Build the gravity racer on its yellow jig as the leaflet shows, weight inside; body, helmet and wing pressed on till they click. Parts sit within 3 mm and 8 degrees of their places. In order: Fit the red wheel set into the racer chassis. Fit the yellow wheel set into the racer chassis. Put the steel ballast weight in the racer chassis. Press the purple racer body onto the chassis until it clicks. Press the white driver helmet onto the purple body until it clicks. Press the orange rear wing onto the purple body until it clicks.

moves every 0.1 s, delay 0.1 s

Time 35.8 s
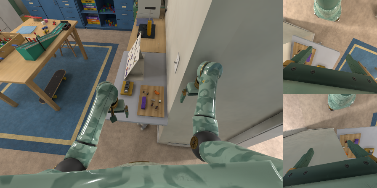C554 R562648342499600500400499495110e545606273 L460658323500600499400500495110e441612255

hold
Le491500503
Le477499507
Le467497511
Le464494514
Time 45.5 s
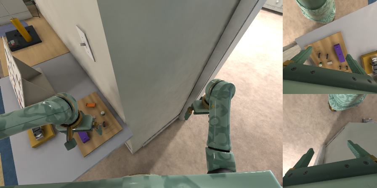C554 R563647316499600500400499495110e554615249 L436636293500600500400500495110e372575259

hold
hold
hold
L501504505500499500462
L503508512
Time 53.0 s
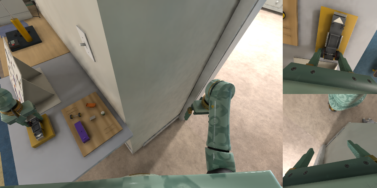C554 R563647317499600500400499495110e553615249 L356658317501600500422500438051e367571253

hold
hold
L500497499
L500491499
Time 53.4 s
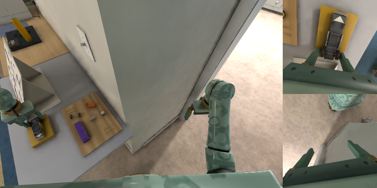C554 R563647316499600500400499495110e553615249 L356658317501600500422500438064e367571253

L501484500500500500508
L505476501
L512474502500502500500
L526484505500506500500
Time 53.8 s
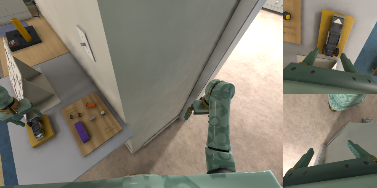C554 R564647316499600500400499495110e553615249 L357651317500600500422500438072e365568251

L539495509500510500500
L549501512500512500500
L554503513500513499500
L554503513500514499500
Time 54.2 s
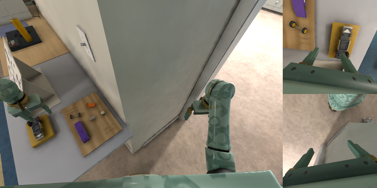C554 R563647316499600500400499495110e553615249 L373647320500600500414500449072e366568253

L551503512500513500500
L545502510500511500500
L537503508500509500500
L527506506500506500500
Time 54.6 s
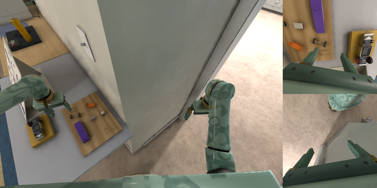C554 R563647316499600500400499495110e553615249 L395649326500600500406500466072e372573260

L519509504500504500500
L510511502
L503510501500501500500
L501507500
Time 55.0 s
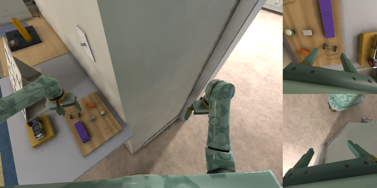C554 R563647316499600500400499495110e553615249 L404653328500600500404500473072e376577264

L500504499
hold
hold
hold
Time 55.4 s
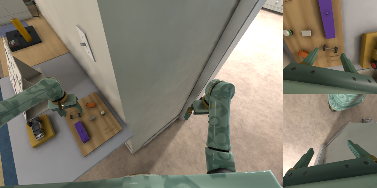C554 R563647316499600500400499495110e553615249 L404655328500600500404500473072e377578264

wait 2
L500505500
L500510499
L501514499
L500515499
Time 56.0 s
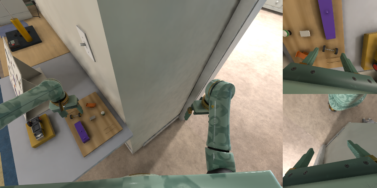C554 R563647316499600500400499495110e553615249 L404658327500600500404500473072e378579264

L500513500501500500500
L500509500
L500506500
L500503500
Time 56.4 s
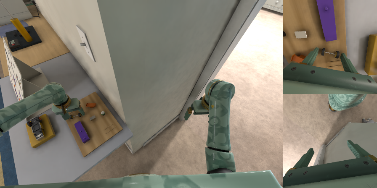C554 R563647316499600500400499495110e553615249 L404663327500600500404500473072e380582264

L500501500
hold
hold
L500500499500500500468
hold
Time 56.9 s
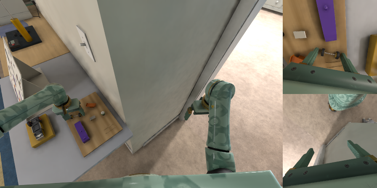C554 R563647316499600500400499495110e553615249 L404664328500600500404500473072e380582264

L500499500
hold
L500498500
L500493500
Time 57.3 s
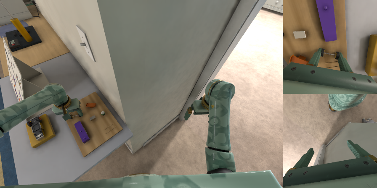C554 R563647316499600500400499495110e553615249 L404664327500600500404500473051e380582264

L500485499
L499474498500499500500
L497468496500498500500
L487474489499495500500
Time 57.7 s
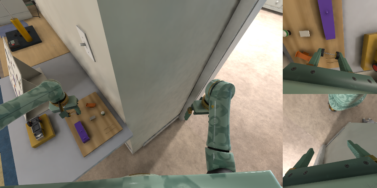C554 R563647316499600500400499495110e553615249 L403655327500600501404500472051e377579263

L476484481499492499500
L465491472499489499500
L459493467500487500500
L458495465500486500500
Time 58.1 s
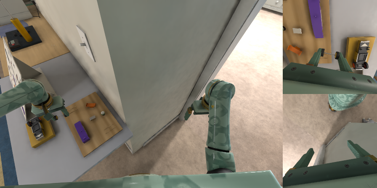C554 R563647316499600500400499495110e553615249 L391649318500600500409500459051e369572255

L460495467500487500500
L465495471500489500500
L471497476499491499500
L478503482499493500500
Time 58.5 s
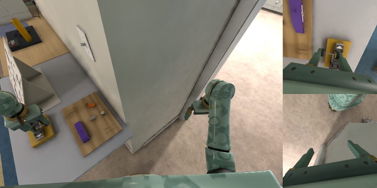C554 R564647317499600500400499495110e553615249 L375647304500600501418501443051e360561242

L485508488500495500500
L492511493
L497510497500499500500
L499508499
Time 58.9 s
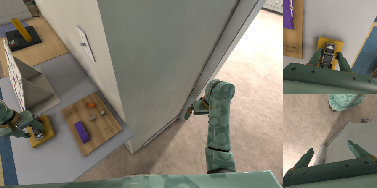C554 R563647316499600500400499495110e553615249 L369650300501600500421501438051e359558238

L500505500
hold
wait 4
L501499500
L502499500500500501500
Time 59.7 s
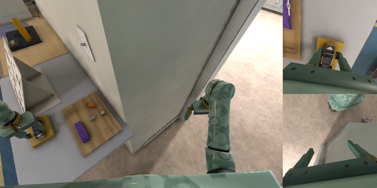C554 R563647316499600500400499495110e553615249 L369652300501600500422501438051e359560239

L502501500
L501503500
L499504501
L498505501
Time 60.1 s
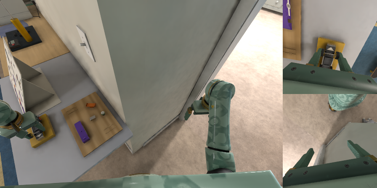C554 R563647316499600500400499495110e553615249 L370653300500600500422500438051e359560239

L499505501
L499505502
L499504502
L500504501
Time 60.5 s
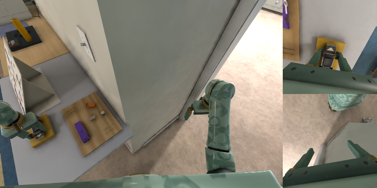C554 R563647316499600500400499495110e553615249 L369655301500600500422500438051e360562240

L500505500
L500505499
hold
hold
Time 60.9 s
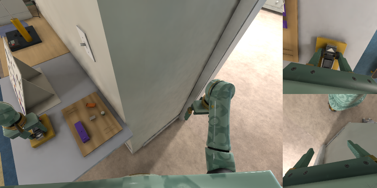C554 R563647316499600500400499495110e553615249 L369657301500600500421500438051e361564240

hold
L500500500499500500513
hold
hold
hold
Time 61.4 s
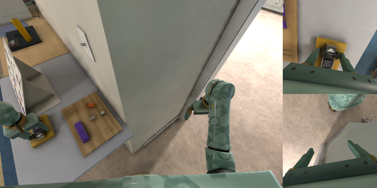C554 R563647316499600500400499495110e553615249 L369658301500600499421499438064e361564241

L501497500
L501489500
L501481500500501500500
L505475501500504500500
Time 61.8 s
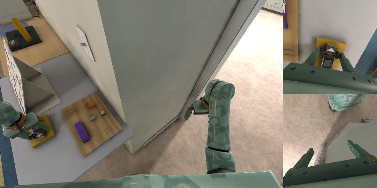C554 R563647316499600500400499495110e553615249 L369656301500600499422500438064e360563240

L514475505500510500500
L527486511500522500500
L539498516500532500474
L548502519500539500500
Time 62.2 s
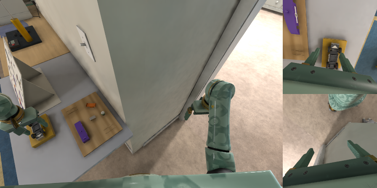C554 R563647317499600500400499495110e553615249 L376647304500600500412500453064e360560241

L552502521500543500500e515522527
L554502522500544500500
L553503522500544500500
L552503520500543500500
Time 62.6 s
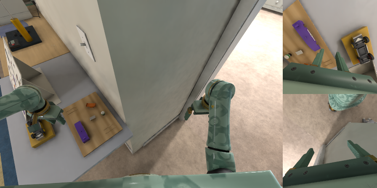C554 R563647316499600500400499495110e553615249 L398648312500600500401500515038e366570252

L549502519500540500500
L542501517500534500500
L534502514500528500500
L527504510500522500500
